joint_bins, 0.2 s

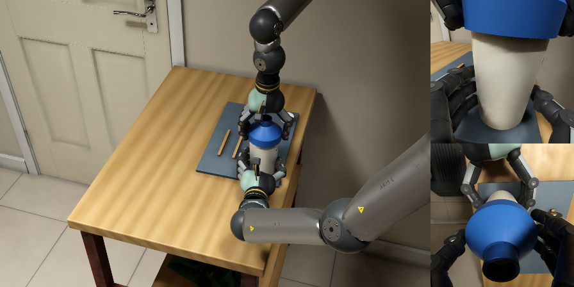R joints 81 29 -104 98 -74 -11 154, 488 -139 145, 0 -2 -100, 100 8 0, 90, tips 0 -56 144, 23 46 146, 0 52 146, -23 46 146. L joints 26 6 -44 41 -52 33 80, 487 -127 56, 14 -99 -9, -99 -14 1, 68, tips 0 45 145, 23 -41 147, 0 -40 146, -23 -39 146. Torso joints 903. Base. Camera 280 896 1019, 24 -72 -66, -95 -31 -1

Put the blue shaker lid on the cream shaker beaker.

128 128 128 128 128 128 128 201 128 127 128 128 131 128 128 130 128 128 131 128 128 128 128 128 128 128 128 107 128 128 128 128 128 128 128 128 128 128 128 128 128 128 128 128
